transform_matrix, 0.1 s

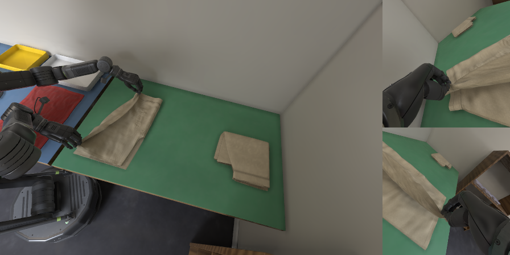R 407 -18 121, 18 -12 -98, 82 -53 22, 0, tips 15 54 118, 22 54 125, 4 58 125, -12 50 122, -27 52 110. L 738 247 70, 24 -14 -96, -84 47 -28, 0, tips 16 -51 120, 22 -60 126, 4 -56 126, -12 -50 122, -27 -52 109. Base. Camera 670 -542 885, 29 46 -84, 92 -38 11
right matrix: 0.546 0.818 0.180 0.407 0.838 -0.533 -0.119 -0.018 -0.002 0.216 -0.976 0.121; gripper: 0.000; thumb: 0.015 0.054 0.118; index: 0.022 0.054 0.125; middle: 0.004 0.058 0.125; ring: -0.012 0.050 0.122; little: -0.027 0.052 0.110
left matrix: -0.489 -0.837 0.243 0.738 -0.872 0.468 -0.144 0.247 0.007 -0.283 -0.959 0.070; gripper: 0.000; thumb: 0.016 -0.051 0.120; index: 0.022 -0.060 0.126; middle: 0.004 -0.056 0.126; ring: -0.012 -0.050 0.122; little: -0.027 -0.052 0.109
base: 0.000 0.000 0.000

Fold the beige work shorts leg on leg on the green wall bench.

right matrix: 0.561 0.799 0.216 0.397 0.828 -0.542 -0.145 -0.012 0.001 0.261 -0.965 0.107; thumb: 0.021 0.078 0.102; index: 0.019 0.032 0.114; middle: 0.005 0.045 0.120
left matrix: -0.497 -0.815 0.297 0.734 -0.868 0.465 -0.176 0.251 0.005 -0.345 -0.938 0.066; thumb: 0.021 -0.078 0.101; index: 0.019 -0.032 0.113; middle: 0.005 -0.043 0.119
